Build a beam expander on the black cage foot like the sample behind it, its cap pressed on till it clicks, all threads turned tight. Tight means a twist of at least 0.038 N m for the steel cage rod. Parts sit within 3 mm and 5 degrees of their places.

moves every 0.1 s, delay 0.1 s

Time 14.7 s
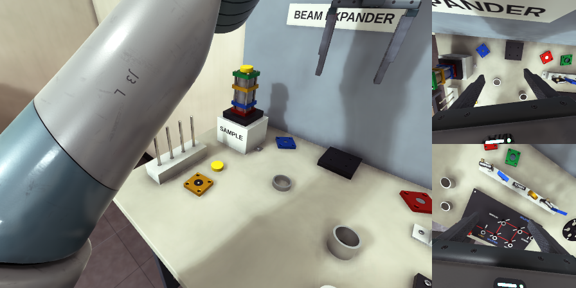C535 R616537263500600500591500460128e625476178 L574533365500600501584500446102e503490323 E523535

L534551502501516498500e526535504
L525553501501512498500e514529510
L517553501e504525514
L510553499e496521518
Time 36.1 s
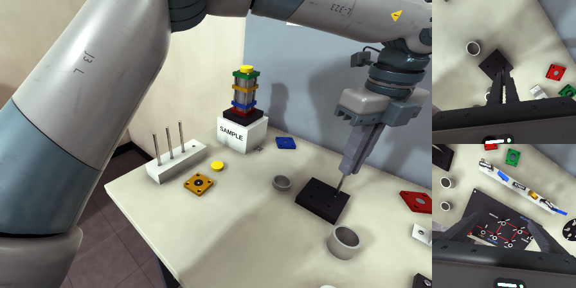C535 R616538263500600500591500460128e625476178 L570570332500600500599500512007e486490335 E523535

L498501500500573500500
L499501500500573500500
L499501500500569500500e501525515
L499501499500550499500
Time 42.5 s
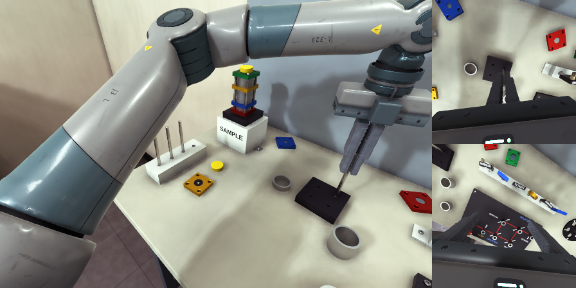C535 R616538263500600500591500460128e625476178 L570570333500600500589500454007e487513348 E523535

L498502499500551500500
L498502499500529500500
hold
hold
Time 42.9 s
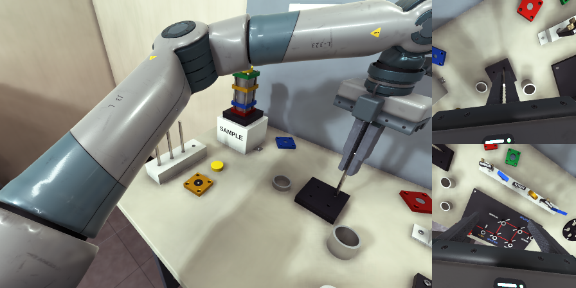C535 R616538263500600500591500460128e624476178 L570570333499600500545500411007e488517349 E523535

hold
hold
L499502499500479499510
L499501499500456499500
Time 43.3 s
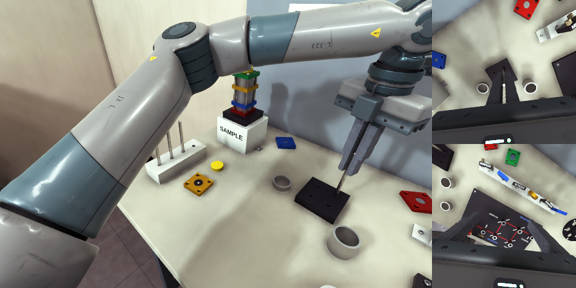C535 R616538263500600500591500460128e625476178 L570570333499600500543500410007e488517349 E523535

L499501499500438499500e497486496
L498498499500431499500
L498497499500429500500
L498497499500428500500
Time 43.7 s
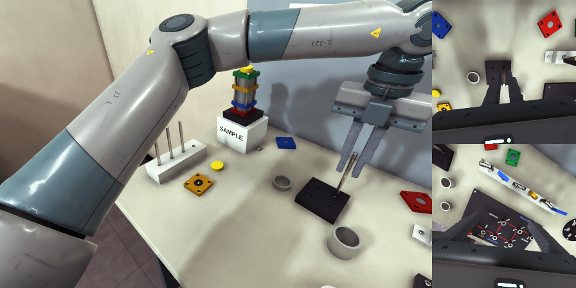C535 R616538263500600500591500460128e625476178 L570571332500600500585500447017e487513348 E523535

L499498500500428500500e499481491
L499498500500428500500
L499499499500428499500
L499499499500429499500
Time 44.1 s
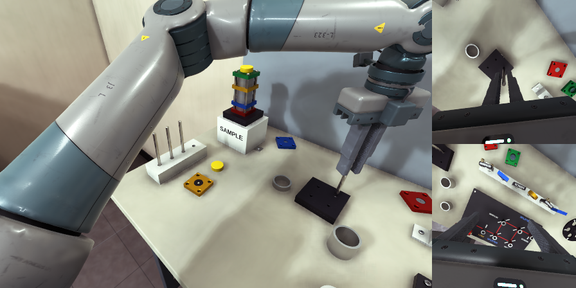C535 R616537263500600500591500460128e625476178 L570570332499600500597500526017e486507346 E523535

L499499499500429499500e499479489
L499499500500429500500
L499499500500428500500
L499499500500428500500
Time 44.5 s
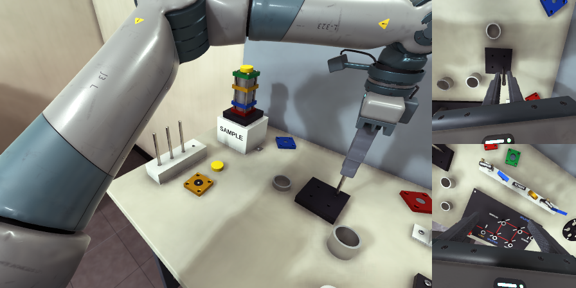C535 R616537263500600500591500460128e625476178 L570570332500600500557500582017e485500342 E523535

L498498500500428499500e501477484
L498498500500428499500
L498499499500428499500
L499499499500429499500
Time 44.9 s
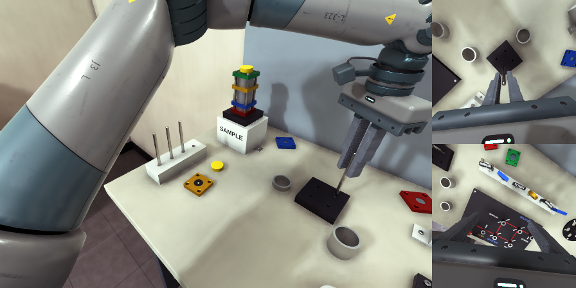C535 R616538263500600500591500460128e625476178 L570570332500600500469500595017e485493337 E523535

L499499499500429500500e506477478
L499499500500429500500
L499499500500428500500
L499499499500428500500
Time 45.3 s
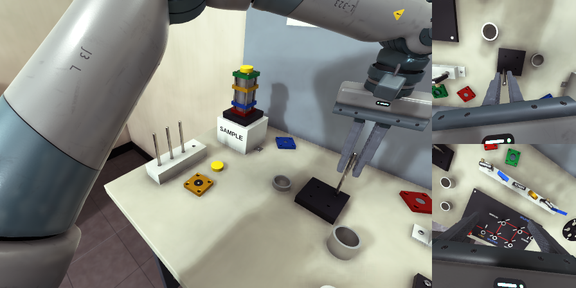C535 R616538263500600500591500460128e625476178 L570571332500600500410500543017e486485330 E523535

L499499500500428499500e510479471
L498499500500429499500
L498498500500429500500
L498498499500432500500
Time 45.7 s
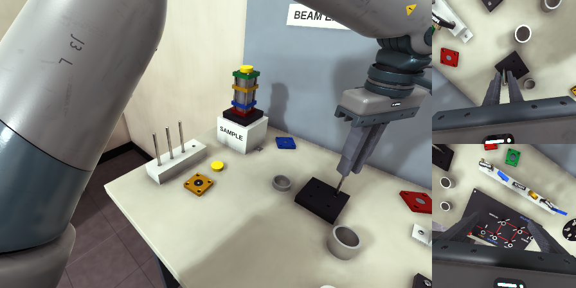C535 R616538263500600500591500460128e625476178 L570571332500600500407500463017e489478321 E523535

L499499500500451500500
L499500499500476500483e504499497
L499501500500512500500e494514522
L498501500500542500500
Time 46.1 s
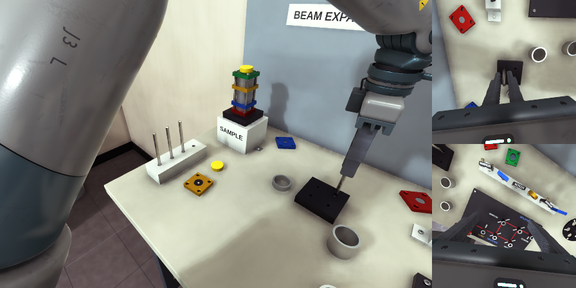C535 R616538263500600500591500460128e624476179 L570570333500600500444500417016e492473314 E523535

L498501500500561500500
L499502500500569500500
L499502500500572500500
L499502500500573500500
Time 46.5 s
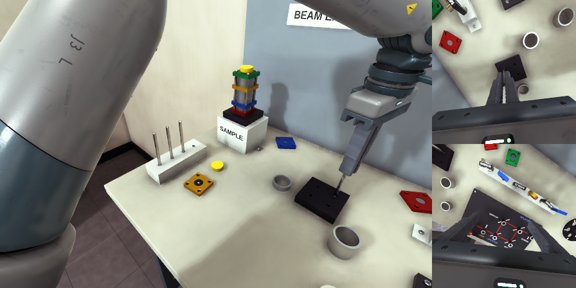C535 R616537263500600500591500460128e625476178 L570570332500600500409500458007e488480324 E523535

L499502500500573499500
L499502500500573499500
L500502500500573499500
L500502500500573500500e499526521
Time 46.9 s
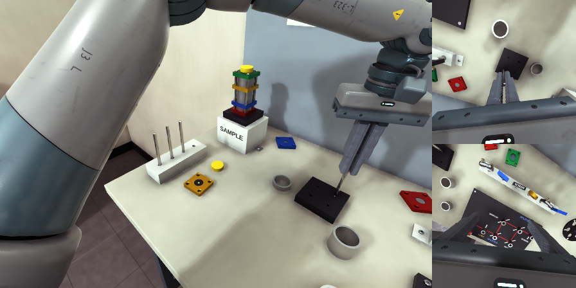C535 R616537263500600500591500460128e625476178 L570570332500600500407500537007e486488333 E523535

L500502500500573500500
L499502499500573500500
L499502499500573500500
L499502499500572500500e501525515
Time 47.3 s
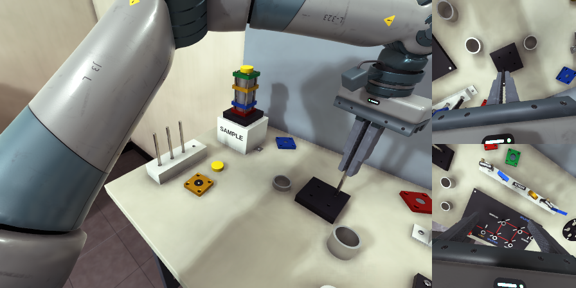C535 R616538263500600500591500460128e625476178 L570571333500600501463499593007e486496339 E523535

L499502499500572500500
L499502499500572500500
L499502499500571500500e502521510
L499502499500569500500e502515507
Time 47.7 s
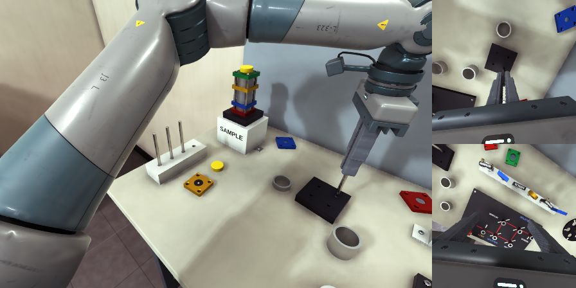C535 R616538263500600500591500460128e625476178 L570571332500600500532500595007e485503344 E523535

L498502499500569500500
L498502499500571500500
L498502499500572500500e503519508
L498502499501573500500
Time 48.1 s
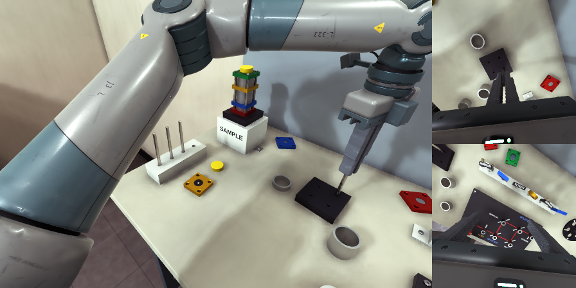C535 R616538263500600500591500460128e625476178 L570571333500600500593500536007e486508346 E523535

L498502499501573500500
L498502499501573500500
L498502499500573500500
L498502500500571500500
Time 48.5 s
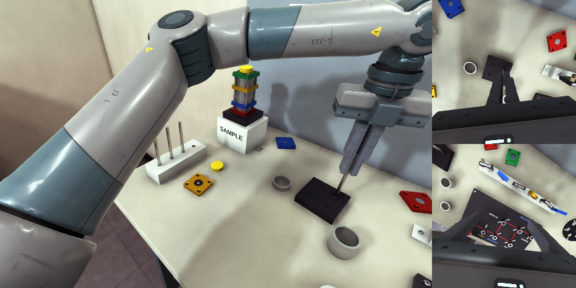C535 R616538263500600500591500460128e625476178 L570571332500600500590500456007e487514348 E523535

L498502500500555500500
hold
L498502500500514499500
Le500500500
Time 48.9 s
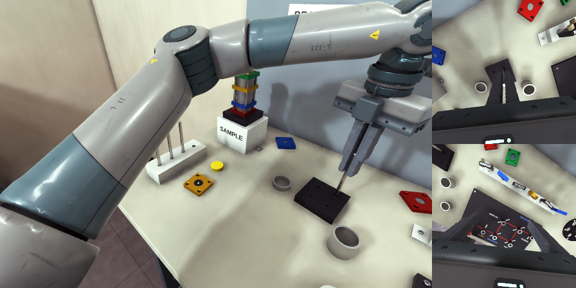C535 R616538263500600500591500460128e625476178 L570571332500600500546500411007e488519350 E523535

hold
hold
hold
L498501500500478500510
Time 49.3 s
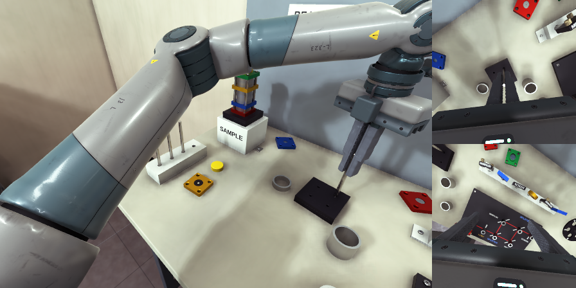C535 R616538263500600500591500460128e625476178 L570571332500600500542500409007e488519350 E523535

L498501500500456500500
L499499500500438499500e497486496
L499497499500431499500
L499497499500429499500
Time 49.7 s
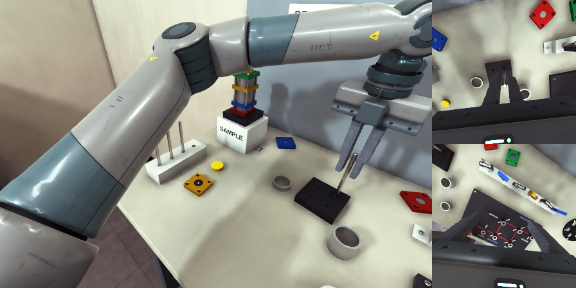C535 R616538263500600500591500460128e625476178 L570571332499600500573500431017e488516349 E523535

L499497499500428500500
L499498500500428500500e498481492
L499499500500428500500
L499499499500429499500
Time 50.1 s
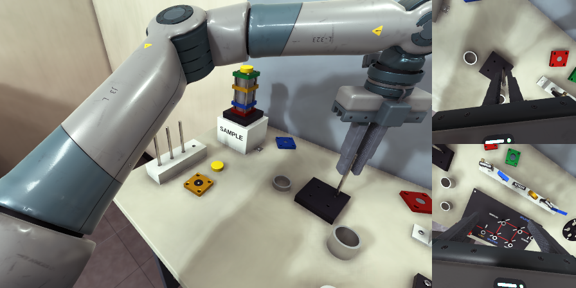C535 R616538263500600500591500460128e625476178 L570571332500600500600500505017e487510347 E523535

L498499499500429499500
L499498499500429499500e498480490
L498499500500428500500
L499499500500428500500
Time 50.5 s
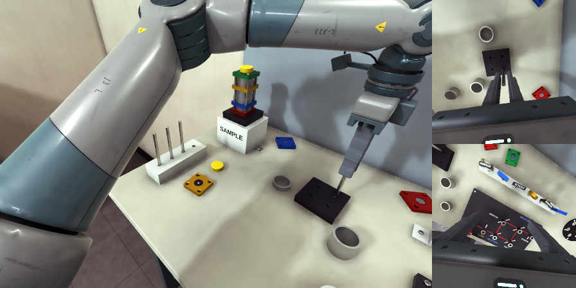C535 R616538263500600500591500460128e625476178 L570571332500600500565500576017e485504344 E523535

L499499500500428500500e501478486
L499499500500428499500
L498498499500429499500
L498499499500429499500
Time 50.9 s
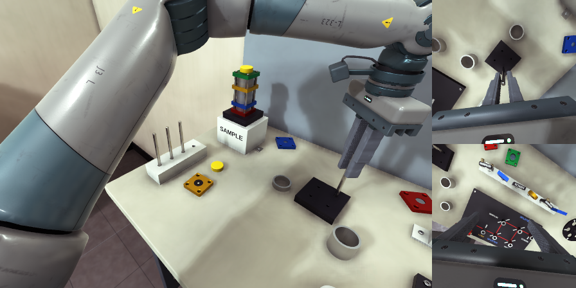C535 R616538263500600500591500460128e625476178 L570571332500600500489500599017e485497340 E523535

L499499499500429500500e504478480
L499499500500428500500
L499499500500428500500
L499498500500428499500
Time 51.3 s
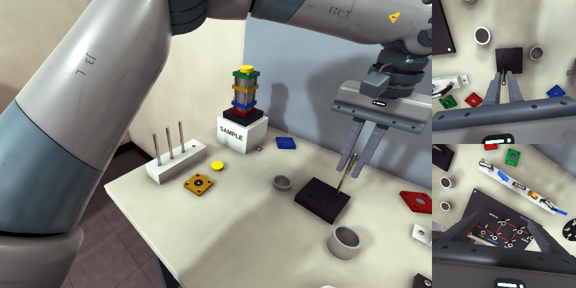C535 R616538263500600500591500460128e625476178 L570571332500600500427500568017e486489334 E523535

L498499500500429499500e507477474
L498499499500429500500
L499499499500428500500
L499499499500428500500
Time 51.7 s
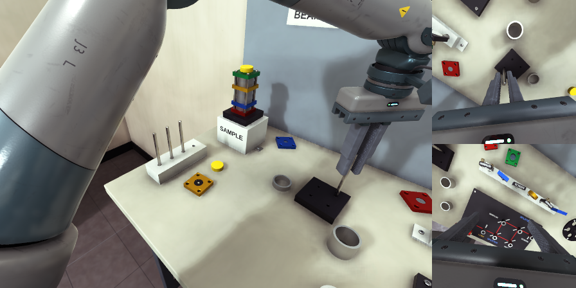C535 R616537263500600500591500460128e625476178 L570571332500600500401500483017e487481325 E523535

L499499500500432500500
L498499500500451500500
L499499500500477500483
L499500500500511500500
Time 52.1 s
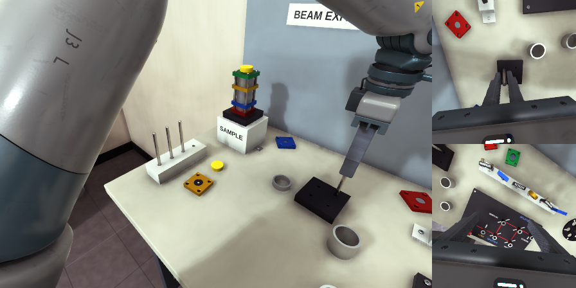C535 R616537263500600500591500460128e624476178 L570571332500600500440500420017e491475316 E523535

L499501500500539500500
L499501500500558499500
L499501500500565500500
L499501500500568500500
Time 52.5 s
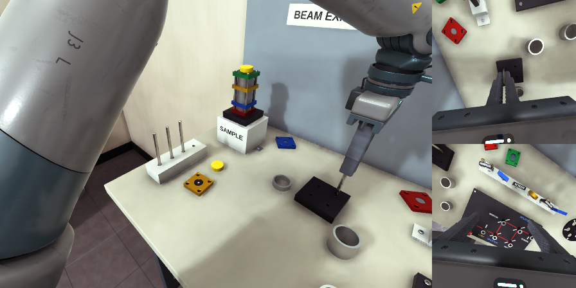C535 R616537263500600500591500460128e625476178 L570571333500600500420500440007e490477320 E523535

L499501499500568500500e494522527
L499501499500569499500
L499501499500569499500
L499501499500569500500
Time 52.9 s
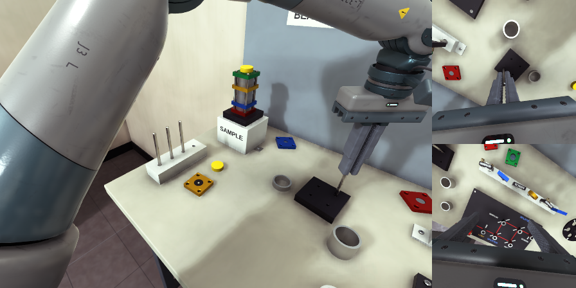C535 R616538263500600500591500460128e625476178 L570571332500600500401500512007e487484329 E523535

L499501499500569500500
L499501499500569500500e498524519
L498501500500568500500
L498501500500568500500
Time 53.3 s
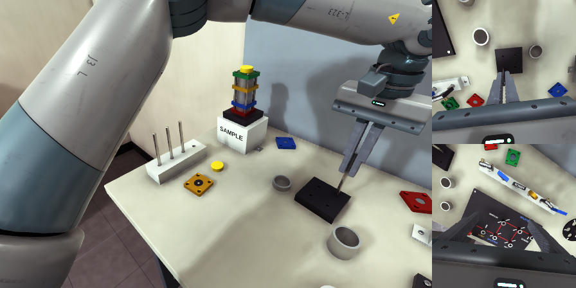C535 R616538263500600500591500460128e625476178 L570571332500600500437500578007e486492336 E523535

L499501500500568500500
L499501499500569500500
L499501499500569500500e502523513
L499501499500569500500
